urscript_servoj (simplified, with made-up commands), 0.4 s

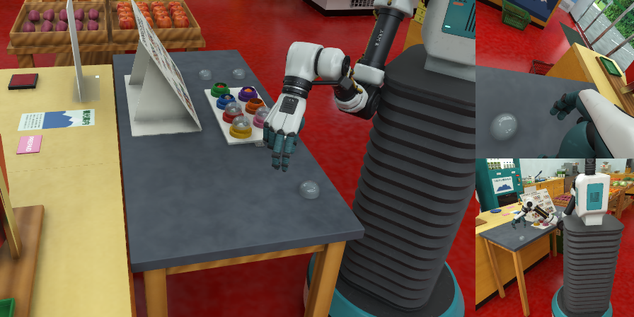R joints 21 1 112 8 -94 -9, 509 -212 903, 0 0 -100, 98 20 0, 62, tips 15 8 124, 24 85 126, 6 85 126, -10 40 66, -21 39 59. Torso joints 341. Base. Camera 1307 182 1463, -70 -46 -55, -58 81 5
servoj([0.3690, 0.0124, 1.9577, 0.1341, -1.6462, -0.1508])
rq_move(91)
set_thumb([0.015, 0.008, 0.124])
set_index([0.024, 0.085, 0.126])
set_middle([0.006, 0.085, 0.126])
set_ring([-0.010, 0.040, 0.066])
set_little([-0.021, 0.039, 0.059])
set_torso([0.341])
set_base([0.000, 0.000, 0.0000])

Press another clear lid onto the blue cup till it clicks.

servoj([0.3702, 0.0078, 1.9567, 0.1299, -1.6460, -0.1527])
set_base([-0.045, -0.032, 0.1593])
